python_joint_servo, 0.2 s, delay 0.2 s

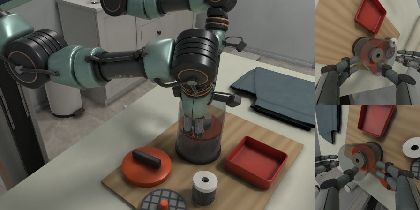R joints 49 3 55 34 -104 95, 646 -152 968, -1 50 -86, 2 -86 -50, 41, tips 0 -30 146, 12 29 147, -12 29 147. L joints 50 -15 53 20 -96 106, 643 -14 969, 1 -50 -87, 3 -86 50, 42, tips 0 30 145, 12 -29 147, -12 -29 147. Torso joints 757. Base. Camera 720 -687 1372, -25 78 -57, 95 30 0
right.servo_j([0.863, 0.060, 0.968, 0.587, -1.824, 1.651])
right.gripper.move(0.041)
right.move_thumb(0.000, -0.030, 0.146)
right.move_index(0.012, 0.029, 0.147)
right.move_middle(-0.012, 0.029, 0.147)
left.servo_j([0.870, -0.254, 0.925, 0.351, -1.683, 1.848])
left.gripper.move(0.042)
left.move_thumb(0.000, 0.030, 0.145)
left.move_index(0.012, -0.029, 0.147)
left.move_middle(-0.012, -0.029, 0.147)
torso.move(0.757)
base.move(0.000, 0.000, 0.000)

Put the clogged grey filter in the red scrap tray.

right.servo_j([0.843, 0.059, 0.901, 0.576, -1.750, 1.604])
right.move_middle(-0.012, 0.029, 0.146)
left.servo_j([0.855, -0.250, 0.852, 0.350, -1.602, 1.812])
left.move_thumb(0.000, 0.030, 0.146)
